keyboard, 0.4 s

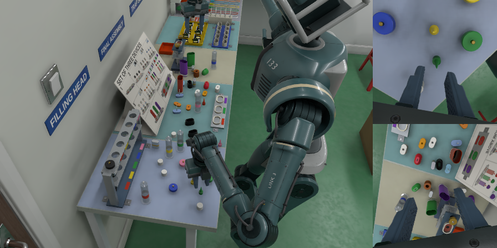R 37 670 1328, 1 100 0, -93 1 -36, 54. L 55 924 678, -1 100 0, 96 1 27, 30. Base. Camera 991, 0 69 73, 100 0 0

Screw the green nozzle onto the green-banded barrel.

L> d1 f31 w3 e1
